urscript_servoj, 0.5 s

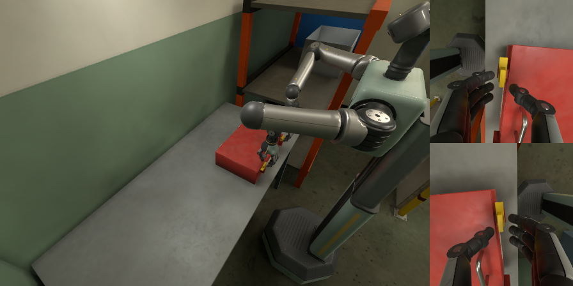R joints 94 29 -125 120 -59 -13 -3, 386 -138 159, 0 0 -100, -100 1 0, 25, tips 0 -22 144, 23 21 146, 0 21 146, -23 21 147. L joints 93 25 -123 119 -60 -13 0, 385 116 159, 0 0 -100, 100 1 0, 26, tips 0 23 145, 23 -21 146, 0 -21 147, -23 -21 147. Torso joints 897. Base. Camera 187 904 1016, 42 -60 -69, -82 -57 -1
servoj([1.6364, 0.5010, -2.1744, 2.0989, -1.0373, -0.2287, -0.0445]) # right
rq_move(204) # right
set_thumb([0.000, -0.022, 0.144]) # right
set_index([0.023, 0.021, 0.146]) # right
set_middle([0.000, 0.021, 0.146]) # right
set_ring([-0.023, 0.021, 0.147]) # right
servoj([1.6221, 0.4436, -2.1499, 2.0791, -1.0477, -0.2220, -0.0026]) # left
rq_move(202) # left
set_thumb([0.000, 0.023, 0.145]) # left
set_index([0.023, -0.021, 0.146]) # left
set_middle([0.000, -0.021, 0.147]) # left
set_ring([-0.023, -0.021, 0.147]) # left
set_torso([0.897])
set_base([0.000, 0.000, 0.0000])

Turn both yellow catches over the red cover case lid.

servoj([1.6137, 0.4958, -2.1826, 2.0792, -1.0236, -0.2447, -0.0587]) # right
rq_move(203) # right
set_thumb([0.000, -0.022, 0.145]) # right
set_index([0.023, 0.020, 0.146]) # right
set_middle([0.000, 0.020, 0.146]) # right
set_ring([-0.023, 0.020, 0.146]) # right
servoj([1.5957, 0.4390, -2.1606, 2.0557, -1.0324, -0.2409, -0.0222]) # left
set_index([0.023, -0.020, 0.146]) # left
set_base([0.000, 0.000, 0.0001])
